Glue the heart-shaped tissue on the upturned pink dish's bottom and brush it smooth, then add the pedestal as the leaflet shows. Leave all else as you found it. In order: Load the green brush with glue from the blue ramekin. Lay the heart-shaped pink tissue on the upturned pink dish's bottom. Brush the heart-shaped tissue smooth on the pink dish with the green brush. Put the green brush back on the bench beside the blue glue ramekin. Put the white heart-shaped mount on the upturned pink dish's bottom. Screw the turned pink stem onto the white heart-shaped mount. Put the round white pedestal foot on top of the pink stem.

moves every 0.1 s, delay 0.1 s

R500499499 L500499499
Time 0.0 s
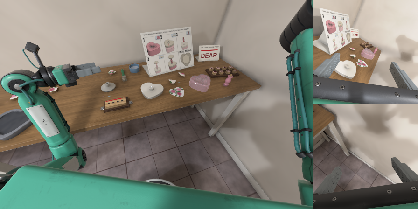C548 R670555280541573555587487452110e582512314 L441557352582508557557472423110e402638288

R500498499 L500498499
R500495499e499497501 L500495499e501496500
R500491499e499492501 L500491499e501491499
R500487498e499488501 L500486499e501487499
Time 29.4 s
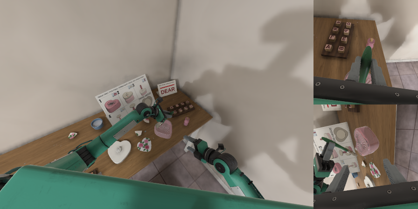C548 R544658320447553566533585458076e610640198 L523653363575559530537500407021e411641291

L506511504
L513506506
L518502507
L520500507
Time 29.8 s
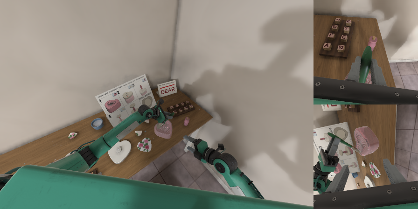C548 R544658320447553566533585458076e610640198 L526659366575559530537500407022e415641291

L521499507
L520499507
L520499508
L520499507
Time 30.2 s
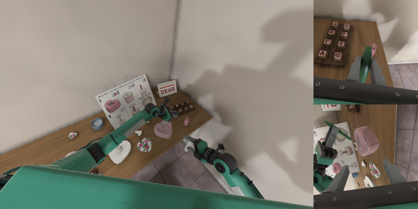C548 R544658320447553566533585458076e610640198 L535659369575559530537500407021e423641295

L520500507
L520499508
L520499508
L518499508
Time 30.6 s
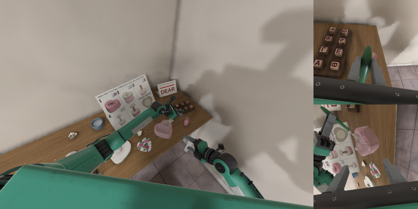C548 R544658320447553566533585458076e610640198 L545659373575559529537500407021e432639299

L510499512
L500499516
L490499514
L483499508
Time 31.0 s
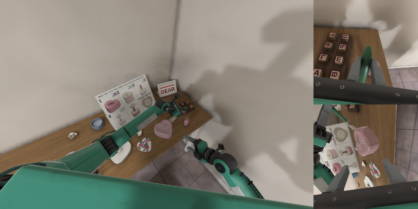C548 R544658320447553566532585458076e610640198 L549659379575559530537500407021e438637303

L480500500
L479500493
L478500491
L478500490
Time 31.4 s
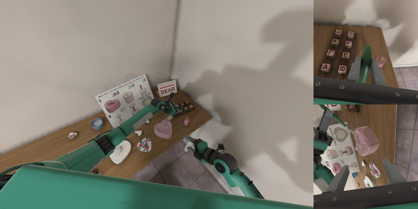C548 R544658320447553566533585458076e610640198 L542659380575559530537500407021e432637302

L479500490
L479500491
L478500491e483505488
L478500490e483505488
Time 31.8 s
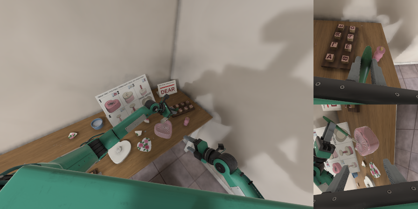C548 R544658320447553566533585458076e610640198 L533660376575559530537500407021e423638299

L479499490e481502490
L481495491
L485482493
L487471494500499500500
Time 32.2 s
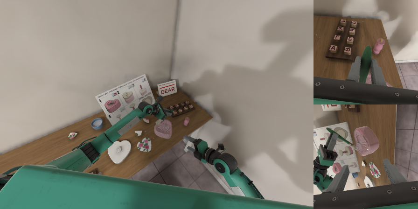C548 R544658320447553566533585458076e610640198 L524659372575559530537500407021e415639294

L477474491501495499500
L462485486501492499500
L452493483501490499500
L448498482502489499500
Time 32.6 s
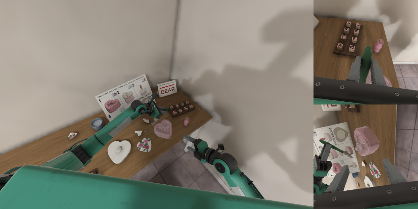C548 R544658320447553566532585458076e610640198 L512649368573558536543500410021e404639289

L447500481502488498500
L448499481502488499500
L448499482501488499500
L448500482501488499500
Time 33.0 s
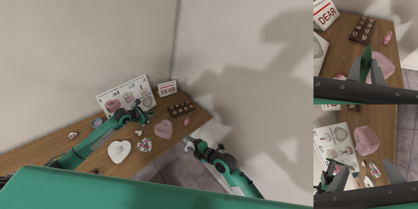C548 R544658320447553566533585458076e611640198 L490648361567556549559502419021e388638272

L448500482502489499500
L447499482502489499500
L447499482502488499500
L447500481502488499500
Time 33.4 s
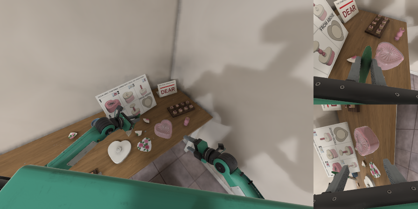C548 R544658320447553566533585458076e611640198 L466648353558554561572502430021e374633251

L447500481501488499500
L447500482501487499500
L446500486502487499500
L444500491502487499500
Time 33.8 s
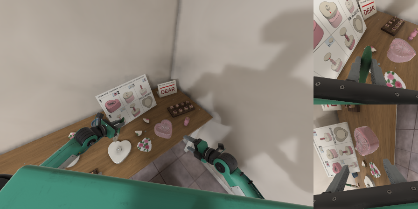C548 R544658320447553566533585458076e611640199 L443648345547552572583502445021e365624230

L443501501502485499500e501490469
L443503511502484499500e506500481
L448504523502485499500
L453504533502485499500
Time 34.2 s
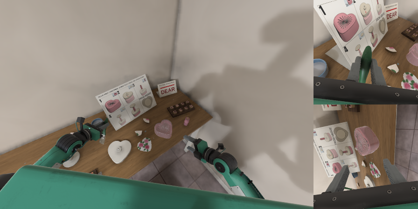C548 R544658320447553566533585458076e611640199 L418648346531549582593502463021e364618217

L459503540501486499500
L464504544501487499500e515524531
L466504546502487499500e516524536
L467504546502487499500e518524538
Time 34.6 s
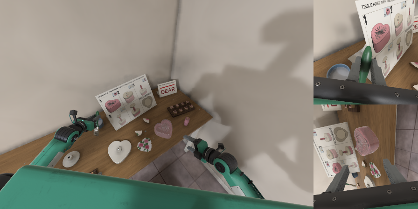C548 R544658320447553566533585458076e611640199 L400650362515546587598501482021e370627225

L469503544501488499500e519521539
L471502540501489499500
L477502531501492500500
L485502521501494500500
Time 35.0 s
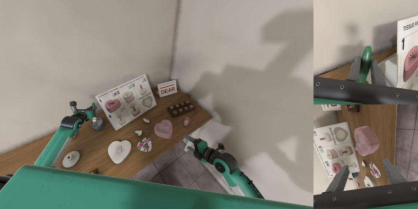C548 R544658320447553566533585458076e611640198 L386652382500544590600500500021e377636241

L493501510
hold
L501499500
hold
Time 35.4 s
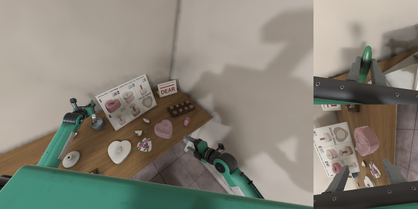C548 R544658320447553566533585458076e611640198 L382653387495544590600500505021e380638246

L501500499
L501505498
L500511498
L500516498
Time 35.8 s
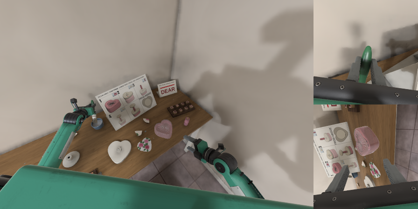C548 R544658320447553566533585458076e611640198 L382654387495544590600500505021e380638246

L501517497
L501515497
L501513498
L500507498
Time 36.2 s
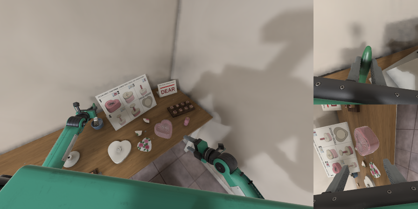C548 R544658320447553566533585458076e611640198 L382661387495544590600500505021e383640245

hold
hold
L501499499
hold
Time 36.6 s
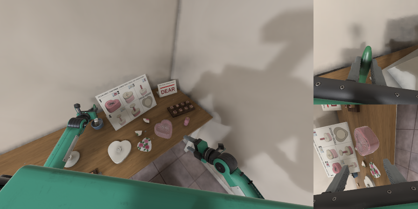C548 R544658320447553566533585458076e611640198 L382663387495544590600500505021e383640245

hold
hold
L501498499
hold
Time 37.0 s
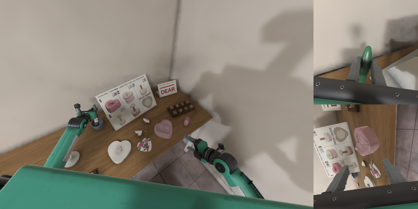C548 R544658320447553566533585458076e611640198 L382664387495544590600500505021e383640245

hold
hold
L500500499
L500501499
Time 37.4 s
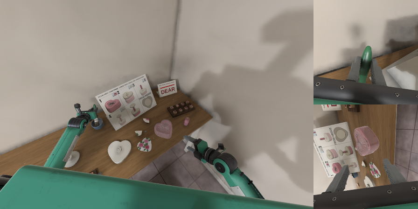C548 R544658320447553566533585458076e611640198 L382663387495544590600500505021e383640245

L501503499
L501503499
L501503499e507504501
L500504499e510506501
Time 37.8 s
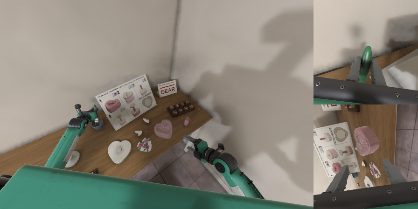C548 R544658320447553566533585458076e611640198 L382665387495544590600500505021e384641245

L500504499e508505501
L500503499
L501502499
hold
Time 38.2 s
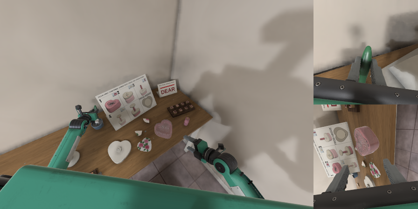C548 R544658320447553566533585458076e611640198 L382667387495544590600500505021e387643245

L500499499
hold
hold
hold
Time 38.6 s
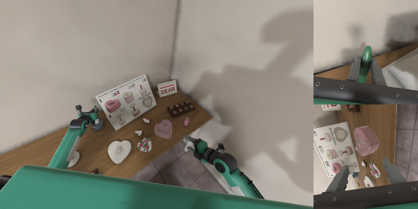C548 R544658320447553566533585458076e611640198 L382667387495544590600500505021e387643245

hold
hold
L501490500
L501480500500500500500
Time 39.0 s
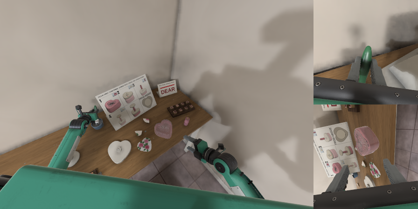C548 R544658320447553566533585458076e611640199 L382667387495544590600500505021e387643245

L500474501
L501473500
L503474496500501500500
L507477490500503500500
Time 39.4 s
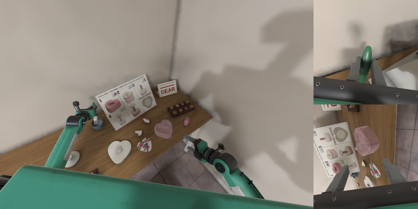C548 R544658320447553566533585458076e611640198 L382658387495544590600500505021e385642246

L517485477500506501500
L526492464499509501500
L530495457499511501500e481484463
L532495455499512501500e480480462
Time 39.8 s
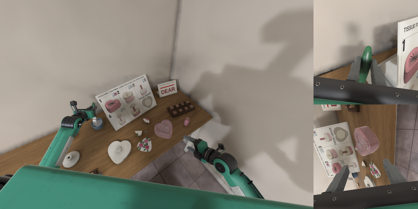C548 R544658320447553566533585458076e611640198 L389651378502545589600501497021e381638237

L533496454499512501500e482478463
L534497455498512501500e484477465
L536497457498512501500e485477470
L540496459499513500500
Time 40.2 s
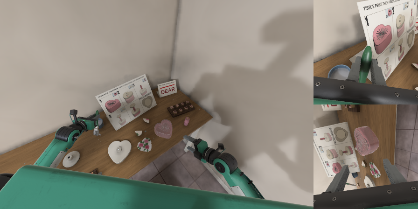C548 R544658320447553566533585458076e611640199 L403649358517547587598502480021e373630221

L546497466499514501500
L551498475498515501500
L554499486498514501500e492498515
L556499495498514501500e496506527
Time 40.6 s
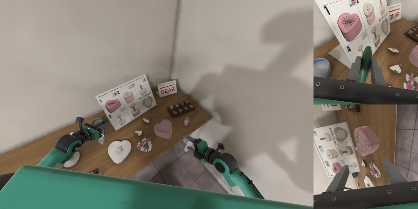C548 R544658320447553566533585458076e611640199 L423648344533549580592503460021e369623215

L556499503498514501500e502514536
L555500510499513501500e507518543
L554500513499512501500
L554500513498512501500
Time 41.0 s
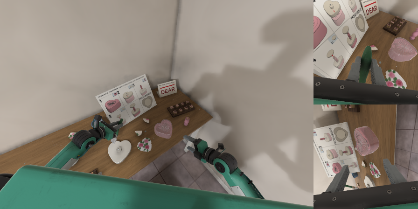C548 R544658320447553566533585458076e611640199 L447648345548552571582503443021e371629229

L554500513498512501500
L554500514499512501500
L554500514499512501500
L553500513498512501500
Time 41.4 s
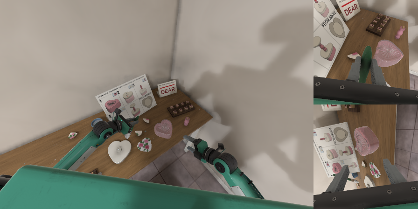C548 R544658320447553566533585458076e610640199 L470649351558554560571503429021e380638249

L554499513498512501500
L554499513499512501500
L553500513499512501500
L553500513499512501500
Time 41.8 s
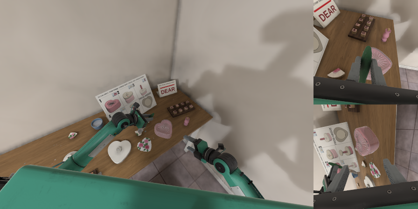C548 R544658320447553566533585458076e610640198 L494649357567556548557502418021e394643268

L551499512499511501500
L546499512499510501500
L535499509499508500500
L523499505499506500500
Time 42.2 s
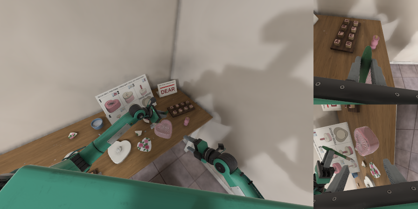C548 R544658320447553566533585458076e610640198 L516650363574558535542501409021e409643285

L511499502
L503498500
hold
L499499499
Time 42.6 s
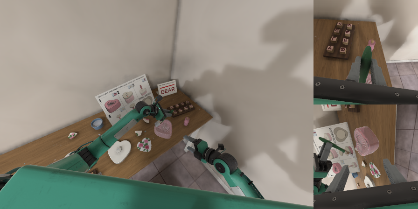C548 R544658320447553566533585458076e610640198 L523650364575559530537500407021e414642290

hold
hold
L498500499
hold
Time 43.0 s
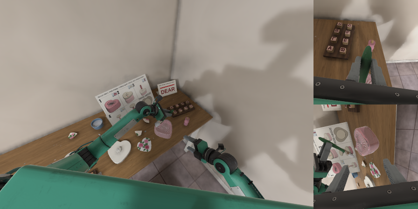C548 R544658320447553566533585458076e610640198 L523650364575559530537500407021e414642290

hold
hold
L500505500501500499500
L500512500501500498500
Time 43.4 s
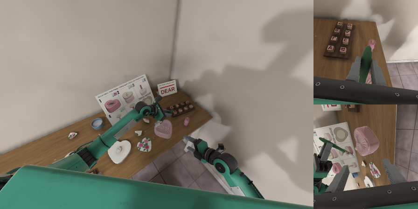C548 R544658320447553566533585458076e610640198 L522650364575559530537500407021e413642290

L500515499501500497500
L501515499501500497500
L506512502501500498500
L512506504
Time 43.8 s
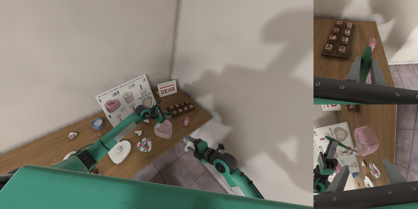C548 R544658320447553566533585458076e610640198 L523656364577555531537500407021e413643287

L516502506
L519500507501500499500
L519500507
L519499507
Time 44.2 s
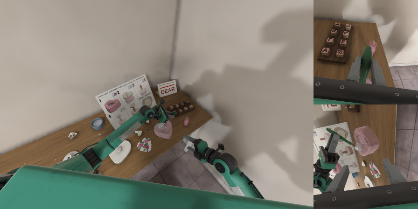C548 R544658320447553566533585458076e610640198 L530658367578555531537500407022e419644289

L519499507
L520500507
L519500507
L519499507
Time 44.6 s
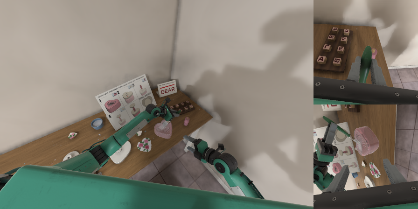C548 R544658320447553566533585458076e610640198 L539659371578554531537500407021e428643293

L519499507
L518499508
L514499510
L508499513
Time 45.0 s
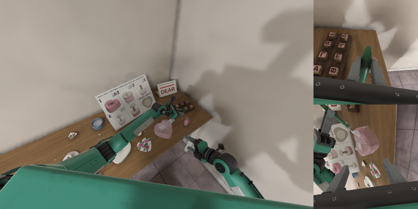C548 R544658320447553566533585458076e610640198 L547659374578554531537500407021e436641297

L499499515
L490499515
L484499506
L480499497
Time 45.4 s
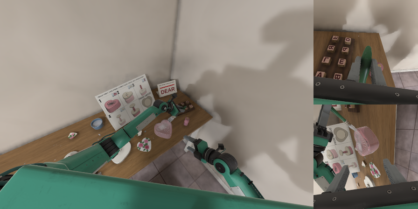C548 R544658320447553566532585458076e610640198 L548659381578554531537500407021e438638301

L479499492
L479500491
L479500491
L479500491
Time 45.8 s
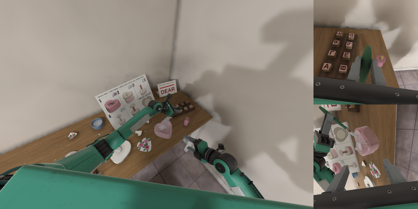C548 R544658320447553566533585458076e610640198 L539659379578554531537500407021e430640298

L480500491
L480500491
L479500491e485503489
L480499491
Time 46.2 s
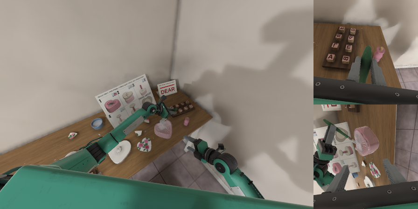C548 R544658320447553566533585458076e610640198 L530659375578554531537500407021e422641294

L483495493
L486489494
L492483496
L498481498
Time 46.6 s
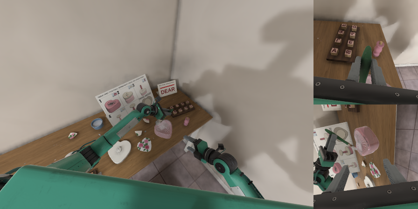C548 R544659320447553566533585458076e610640198 L523657373578554532537500407021e415642291

L500487499
hold
hold
L490498496500498500500
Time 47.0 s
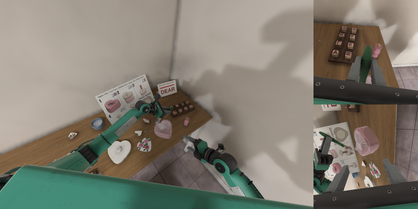C548 R544659320447553566533585458076e610640198 L522652372578554531537500407021e414641292

L479497493500495499500
L467497488501493499500
L458498484502491499500
L452498483502490498500
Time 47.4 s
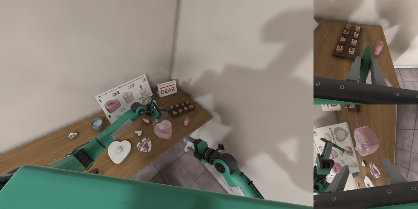C548 R544659320447553566532585458076e610640198 L514652369576553537543500410021e407642286

L451497483502489498500
L450497483502489499500
L450498483502489499500
L450498483502489499500
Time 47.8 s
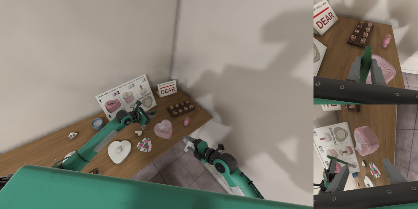C548 R544658320447553566533585458076e610640198 L492650362570550550557502418021e393642268

L450497483502489499500
L450497483502489499500
L450498482502489498500
L450498482502488498500
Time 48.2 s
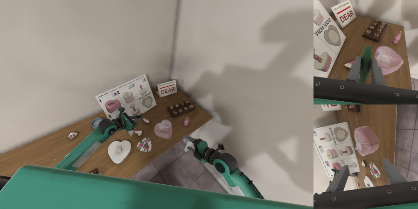C548 R544658320447553566533585458076e611640198 L470649355561548563570503429021e380638249

L449498483502488499500
L449498483502488499500
L449498483502488499500
L448498486502488499500
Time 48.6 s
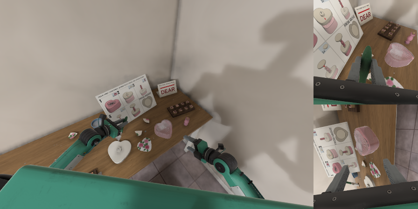C548 R544658320447553566533585458076e611640199 L448648347551545574581503442021e372631228

L447498492502488499500
L446500501502486498500e502492474
L447501511503485498500e508501484
L450501521503485499500
